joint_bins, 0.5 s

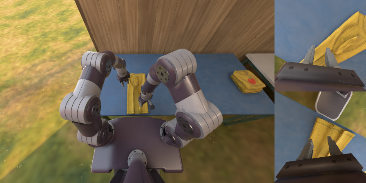R joints -30 7 41 118 3 12 -9, 292 -54 74, 2 3 -100, -59 81 1, 49. L joints -10 20 46 73 4 42 -136, 466 105 93, -3 -4 -100, 60 -80 2, 36. Torso joints 691. Base. Head 0 60. Camera 9 0 750, 50 0 -87, 0 -100 0

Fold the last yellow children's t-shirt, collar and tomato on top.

137 115 139 135 148 122 46 109 134 88 148 173 138 104 170 97 128 128 128 128 128 128
